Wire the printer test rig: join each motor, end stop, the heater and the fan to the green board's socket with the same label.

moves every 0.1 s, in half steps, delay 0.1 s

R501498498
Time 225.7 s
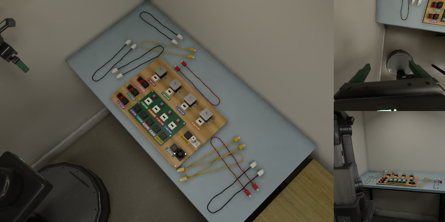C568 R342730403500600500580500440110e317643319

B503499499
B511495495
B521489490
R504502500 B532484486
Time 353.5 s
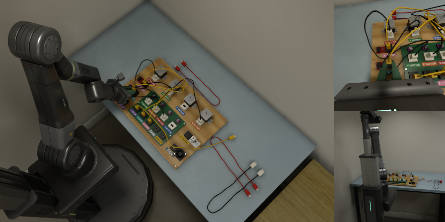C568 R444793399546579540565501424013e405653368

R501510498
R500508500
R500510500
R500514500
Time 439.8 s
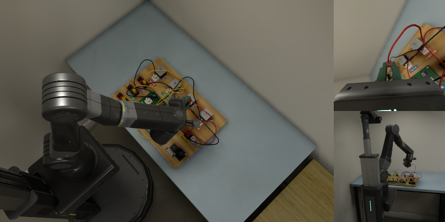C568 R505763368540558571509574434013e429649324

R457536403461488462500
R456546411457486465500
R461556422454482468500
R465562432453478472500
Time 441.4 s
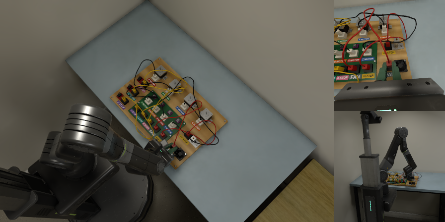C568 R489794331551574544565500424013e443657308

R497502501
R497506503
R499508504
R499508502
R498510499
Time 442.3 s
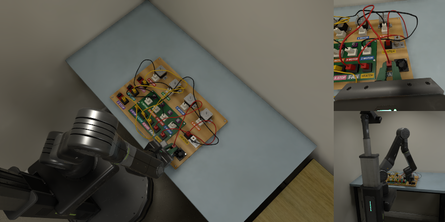C568 R488796332552573544565500424013e447659306

hold
R499504502
R499498502
hold
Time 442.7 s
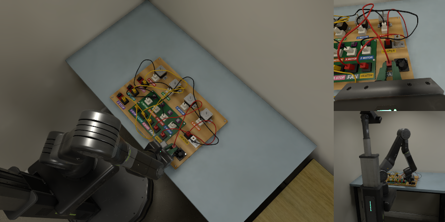C568 R488797332552573544565500424013e448660306

R500496500
hold
hold
R497498501
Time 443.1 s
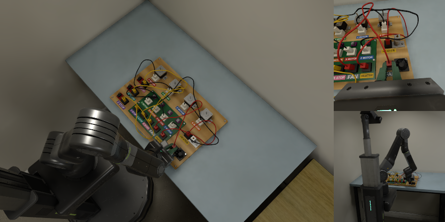C568 R488797332551574544565500424013e447660307

hold
hold
hold
hold
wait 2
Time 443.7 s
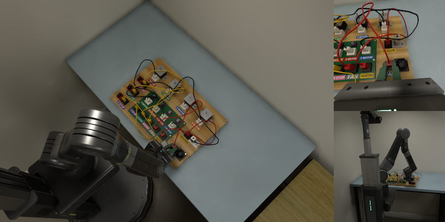C568 R488797332551574543565500424013e447660307

hold
R497498501500500500514
hold
hold
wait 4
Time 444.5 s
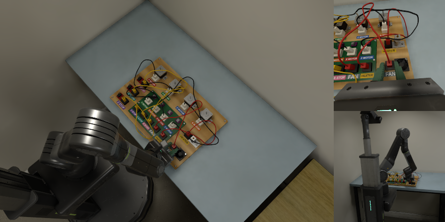C568 R488797332551574543565500424027e447660307

R494488498
R487468495502502501500
R473446503501500503500
R463432519502494507500
R455426541498486510500
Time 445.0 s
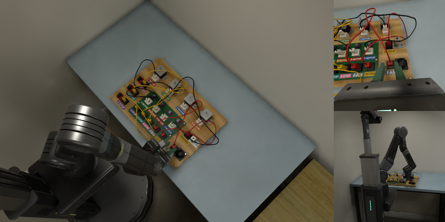C568 R486791331550574544565501424027e439654309

R452424561495480509533
R451428576492478505500
R451432580492476505500
R457440576490478505500
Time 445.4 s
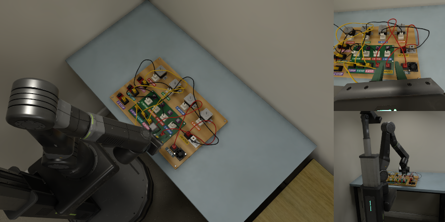C568 R476775343540579547574503433042e412643321

R466452564488482504500
R474468548487488506500
R483482528488496509500
R493490514492500505500
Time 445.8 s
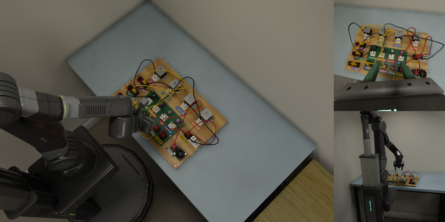C568 R468764357531584545583500444060e393641322

R498496506
hold
R500500500500502500500
hold
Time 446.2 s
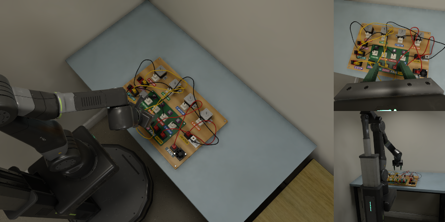C568 R467763359528586542583500444060e391641322

R498500499
hold
hold
R497506501497504508460
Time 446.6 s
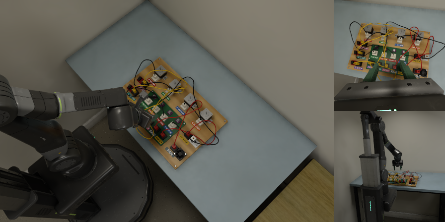C568 R467763359529586541582500443060e391641322

R497518503492510516460
R493538506485512522460
R490556511479514528460
R488574515472514530478
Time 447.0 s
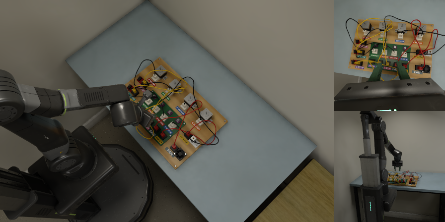C568 R466767359522591535579505438030e396641325

R486582514467514531500
R488572509468516522500
R492552505473516516500
R493534502480512508500
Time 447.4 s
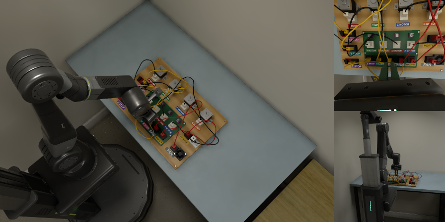C568 R463783362504599511570505429007e414646341

R496520499486508503500
R499508497
hold
R498500499500500500500
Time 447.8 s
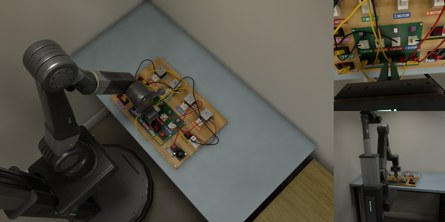C568 R463789362500600500565500424007e420649348

R498498499
hold
R500500500
R500512500
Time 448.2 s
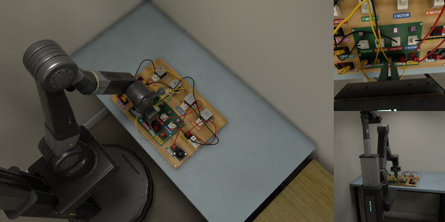C568 R463789362500600500565500424007e420649348

R499522497
R499520497
R498514499
R498512499502500501500
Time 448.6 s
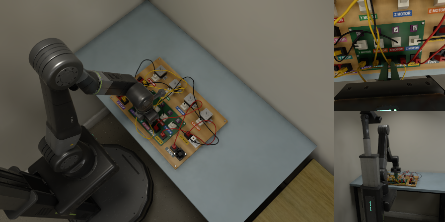C568 R463792362500600500565500424007e423651350

R498510499
R500508500
R500508500
R500512500
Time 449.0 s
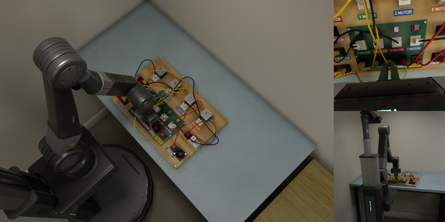C568 R463794362500600501565501424007e424652351

R500516500
hold
hold
R500508500500500500509
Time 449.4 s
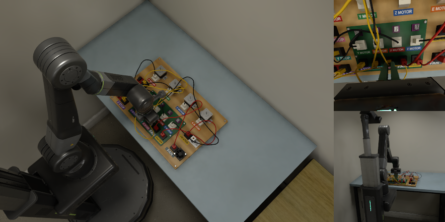C568 R462794362500600501565501424007e425652351

R500498500
R502482501506500496500
R505462504511500487500
R511442506518500481500
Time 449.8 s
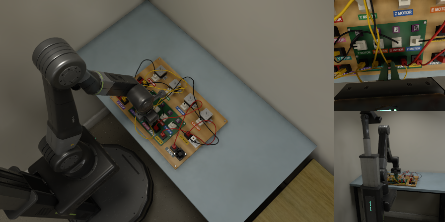C568 R463793362501600502565501424010e423651350

R515430512522500476500
R522420515524500470500
R525414518526500469540
R524422517523500472540
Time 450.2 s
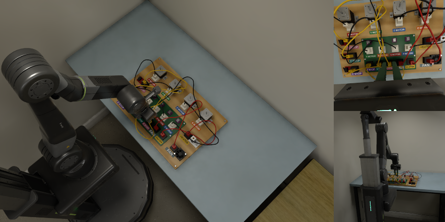C568 R466778365518597517566501424016e408644337

R520438514520500475523
R515458512515500482500
R511474506511500487500
hold
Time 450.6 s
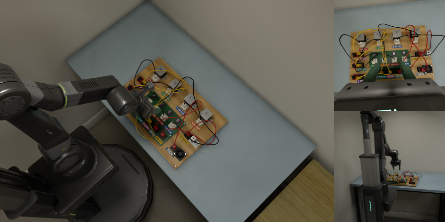C568 R471765368535588531566501425060e396641327

R500498500
hold
hold
hold
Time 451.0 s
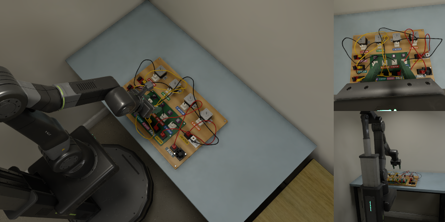C568 R471763368537587533566501425060e395641326

hold
hold
hold
hold
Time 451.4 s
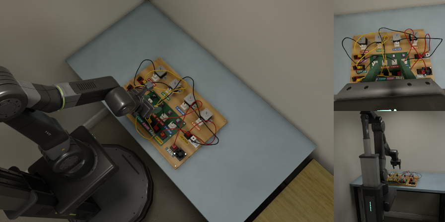C568 R471763368537587533566501425060e395641326

hold
hold
hold
hold
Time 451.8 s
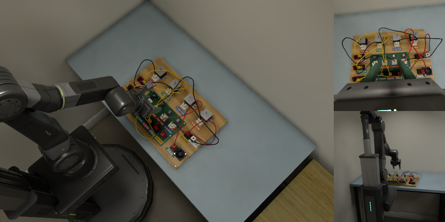C568 R471763368537587533566501425060e395641326

done
